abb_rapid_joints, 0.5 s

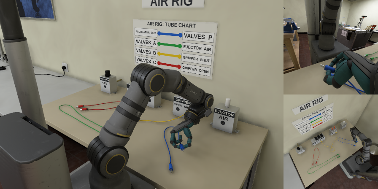R joints 16 30 1 95 -4 106 -131, 312 -118 89, -48 -39 -79, -64 77 0, 3, tips 14 26 90, 16 46 91, 6 37 52. Torso joints 509. Base. Camera -291 -431 602, 71 58 -40, 63 -78 -3
MoveAbsJ [16.3,29.8,0.6,95.2,-4.0,106.0,-131.3], vmax, fine, tool0;
g_MoveTo 3.4;
Set_thumb [14.1,25.9,90.3];
Set_index [15.6,46.4,91.2];
Set_middle [5.8,37.5,52.3];
Set_torso [508.7];
Set_base [0.0,0.0,0.0];

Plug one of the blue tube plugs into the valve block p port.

MoveAbsJ [16.2,29.7,0.7,95.3,-4.0,106.0,-131.2], vmax, fine, tool0;
g_MoveTo 0.0;
Set_thumb [15.2,33.9,86.3];
Set_index [17.9,37.3,85.5];
Set_middle [5.7,37.5,52.2];
Set_base [0.0,98.5,0.1];
